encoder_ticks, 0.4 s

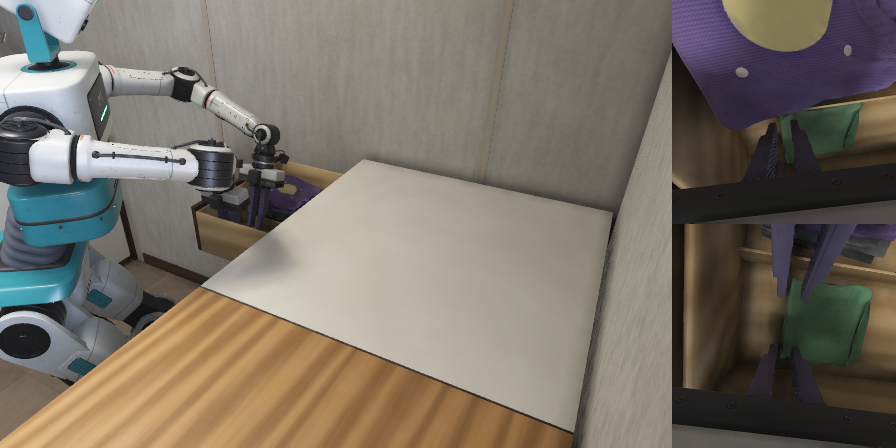R joints 78 1 -107 87 -106 70 47, 389 72 674, 7 5 -100, 70 -71 2, 21. L joints 76 34 -101 77 -75 69 83, 458 140 674, -24 -27 -93, 72 -70 2, 21. Torso joints 270. Base. Camera 353 -1137 1417, 23 83 -51, 96 -27 -1
2934,2055,833,3042,837,2848,2583,21,2909,2430,901,2923,1189,2833,2996,21,270,0,0,2048

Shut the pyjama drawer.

2959,2047,854,3069,856,2878,2605,21,2937,2470,906,2983,1193,2853,3019,21,270,0,0,2048
